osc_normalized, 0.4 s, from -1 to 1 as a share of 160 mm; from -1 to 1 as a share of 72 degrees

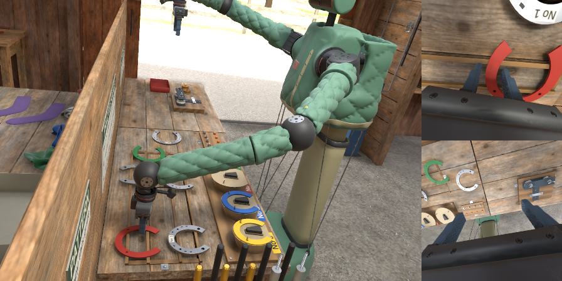R 755 -269 1370, 0 0 -100, 0 -100 0, 110. L 913 630 863, 0 0 -100, 16 99 0, 38. Base. Camera 977 1530 1664, -24 -86 -44, -97 19 15

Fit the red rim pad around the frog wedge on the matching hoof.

[-0.003, 0.000, 0.002, 0.000, 0.000, 0.000, -1.00, -0.003, 0.002, -0.004, -0.001, 0.003, 0.003, 0.67, 0.000, 0.000, 0.000]
